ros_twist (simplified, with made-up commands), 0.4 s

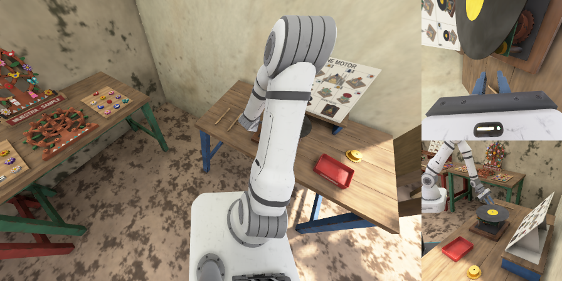R 562 -148 136, 59 -49 -64, -67 16 -73, 24. Base. Camera -4 147 740, 58 -2 -81, -4 -100 0

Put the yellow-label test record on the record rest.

twist: {linear: {x: -0.091, y: -0.016, z: -0.031}, angular: {x: -0.23, y: -0.54, z: -0.70}}
gripper: {position: 0.024}
cmd_vel: {linear: {x: 0.000, y: 0.000}, angular: {z: 0.000}}
